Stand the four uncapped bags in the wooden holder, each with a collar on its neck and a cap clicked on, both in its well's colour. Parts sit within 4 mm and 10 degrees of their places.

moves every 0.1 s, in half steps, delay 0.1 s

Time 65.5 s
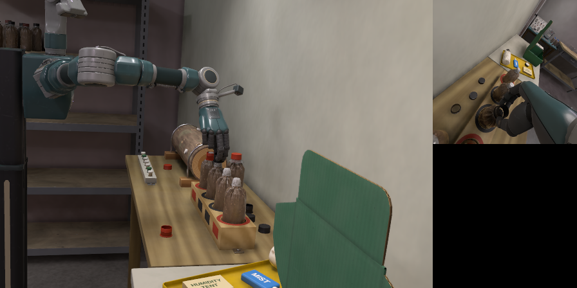C512 R509577591507599511529508405021t515527624i523563625m506564625r490542556l478541551e423520572

R496514501
hold
hold
R498498502
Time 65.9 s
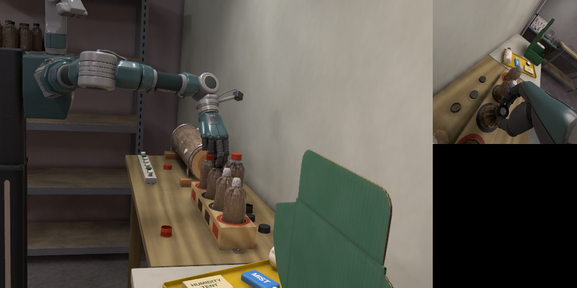C512 R509580591507599511529508405021t515527624i523563625m506564625r490542556l478541551e423521572

hold
Rt501513497i499493498m500494498r500501500
Rt500504499i500498499m500498499
R496496501t500499500i500501500m500501500r500499500
R496494501t500499500i500501500m500501500r500499500
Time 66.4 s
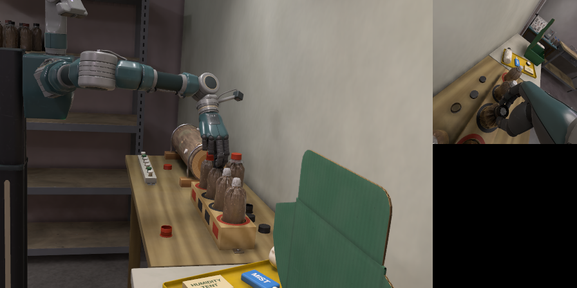C512 R509580592507599511529508405022t515527624i524564625m507564625r490543556l478541551e423521572

R498492502t500499500i500502500m500502500
R498482502t500498500i500502500m500502500
R498470502t500494500i499507500m500507500r500500501l500499501
R503460506500498500500t500490500i500512500m500512500r500498503l501498503
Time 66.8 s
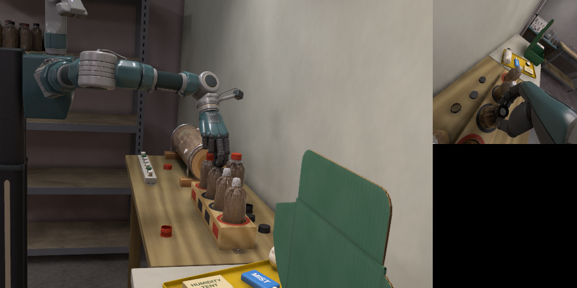C512 R509578591507599511529508405026t514525624i524566625m506566625r490542556l478541551e423521572

R511462508500494502500t500492500r500499506l501499505
R531482517498486502500r500499504
R549510527498478502500r500500503l500500502
R560534533497470505500r500500502l500500502
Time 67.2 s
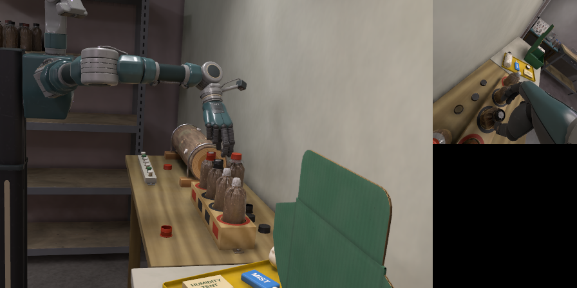C512 R513572593505599511534508406047t514516624i524578625m507578625r490540561l479540555e425519574

R564548534497466505500t501500500r500500502
R560558533499464504500r500500502l500500502
R553566528498462502500r500500502l500500502
R544574523496462503500r500500502
